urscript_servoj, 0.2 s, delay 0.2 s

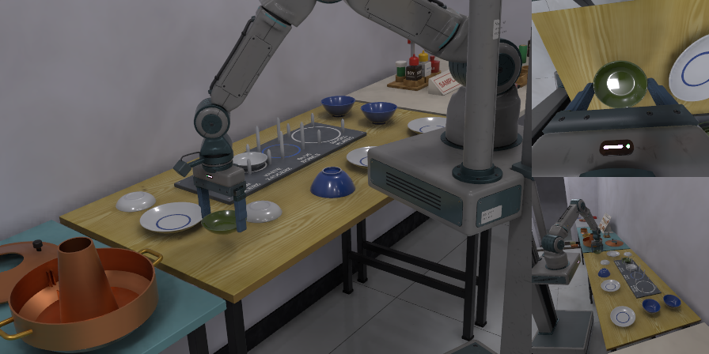R joints -72 52 -5 92 7 36 -45, 271 518 67, 0 0 -100, 95 31 0, 97. Torso joints 572. Base. Camera -896 1017 679, 82 -43 -38, -49 -87 -8
servoj([-1.2482, 0.9000, -0.0910, 1.6087, 0.1165, 0.6342, -0.7874])
rq_move(31)
set_torso([0.572])
set_base([0.000, 0.000, 0.0000])

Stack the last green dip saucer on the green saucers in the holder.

servoj([-1.2493, 0.8896, -0.0918, 1.6086, 0.1139, 0.6465, -0.7853])
rq_move(54)
set_base([0.000, 0.000, -0.0003])
